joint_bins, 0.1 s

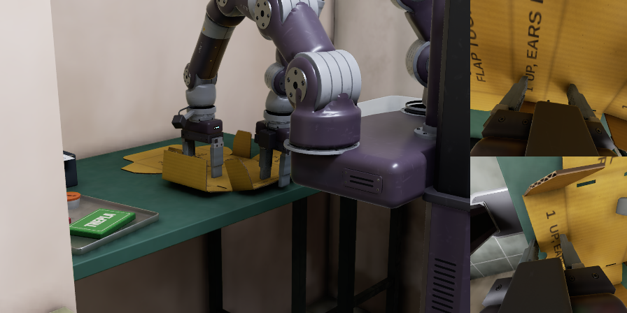R joints -42 19 36 107 -19 14 -31, 320 19 23, 11 -1 -99, 99 1 11, 46. L joints -16 45 21 75 0 39 -72, 511 62 15, 0 0 -100, -100 -3 0, 81. Torso joints 656. Base. Camera -617 1068 443, 69 -68 -26, -71 -71 -1

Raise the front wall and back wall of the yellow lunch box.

129 129 126 127 130 129 125 124 128 128 128 128 128 128 128 222 128 128 128 128
